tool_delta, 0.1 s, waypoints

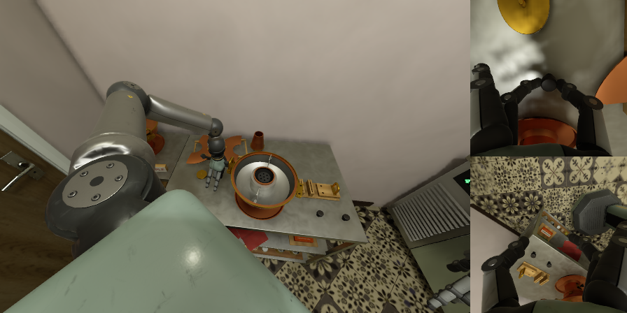R 554 514 26, 0 100 0, -79 0 -62, 66, tips 0 -42 145, 23 103 129, 0 41 147, -23 102 130. L -82 702 484, 0 100 0, 44 0 90, 21, tips 0 21 145, 23 -94 137, 0 -18 146, -23 -92 138. Base. Head 43 49. Camera 730, 0 75 66, 100 0 0

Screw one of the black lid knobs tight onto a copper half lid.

R500500501500500500501t500499500i500499500m500501500r500499500 L501499500500500500486t500485494i500505503m500522491r500502502 B500500499 E498500
